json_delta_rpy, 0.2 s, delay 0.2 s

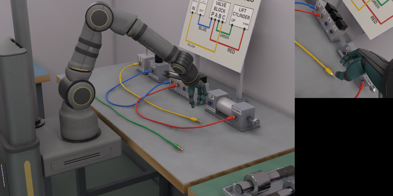R 481 -102 936, 0 0 -100, 95 30 0, 27, tips 13 20 104, 20 59 105, 5 59 105. Base. Camera -464 -1398 1617, 46 80 -38, 87 -50 -1

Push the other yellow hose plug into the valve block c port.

{"arm": {"position": {"x": -0.7, "y": 0.7, "z": -15.9}}}
